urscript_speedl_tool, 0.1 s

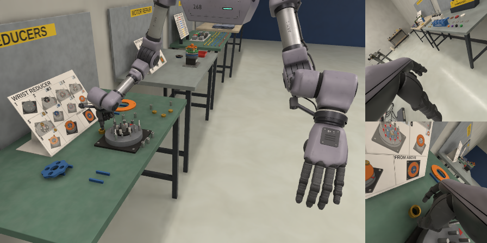R -386 646 1193, 0 100 0, -8 0 100, 24, tips 15 20 124, 23 74 126, 5 43 74, -11 40 66, -27 38 59. L 290 392 469, 0 100 0, 42 0 91, 96, tips 15 12 123, 26 -105 124, 5 -106 125, -16 -106 122, -40 -102 103. Base. Camera 692, 1 46 89, 100 -3 0

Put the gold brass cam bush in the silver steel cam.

speedl(in_tool([0.023, -0.003, 0.074, 0.00, 0.00, 0.00]), a=5) # right
rq_move(193) # right
set_thumb([0.000, 0.000, 0.000]) # right
set_index([0.000, 0.000, 0.000]) # right
set_middle([0.000, 0.000, 0.000]) # right
set_ring([0.000, 0.000, 0.000]) # right
set_little([0.000, 0.000, 0.000]) # right
speedl(in_tool([0.000, 0.000, 0.000, 0.00, 0.00, 0.00]), a=5) # left
rq_move(0) # left
set_thumb([0.000, 0.000, 0.000]) # left
set_index([0.000, 0.000, 0.000]) # left
set_middle([0.000, 0.000, 0.000]) # left
set_ring([0.000, 0.000, 0.000]) # left
set_little([0.000, 0.000, 0.000]) # left
set_base([0.000, 0.000, 0.00])
